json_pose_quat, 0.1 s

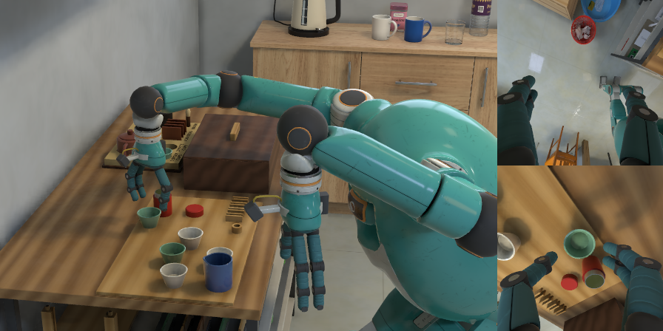R 588 -211 74, 0 0 -100, 57 -82 0, 68, tips 0 -43 146, 12 42 147, -12 42 146. L 424 454 243, 0 0 -100, 0 -100 0, 126, tips 0 75 145, 12 -74 147, -12 -74 147. Base. Camera 720 1471 876, -19 -90 -39, -98 21 0
{"right": {"position": [0.588, -0.211, 0.074], "rotation": [0.000, -0.954, -0.299, -0.002], "gripper": 0.068, "thumb": [0.000, -0.043, 0.146], "index": [0.012, 0.042, 0.147], "middle": [-0.012, 0.042, 0.146]}, "left": {"position": [0.424, 0.454, 0.243], "rotation": [0.001, 1.000, 0.000, 0.000], "gripper": 0.126, "thumb": [0.000, 0.075, 0.145], "index": [0.012, -0.074, 0.147], "middle": [-0.012, -0.074, 0.147]}, "base": [0.000, 0.000, 0.000]}

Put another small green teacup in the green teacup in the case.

{"right": {"position": [0.590, -0.208, 0.069], "gripper": 0.063, "thumb": [0.000, -0.039, 0.146], "index": [0.012, 0.039, 0.147], "middle": [-0.012, 0.039, 0.146]}}
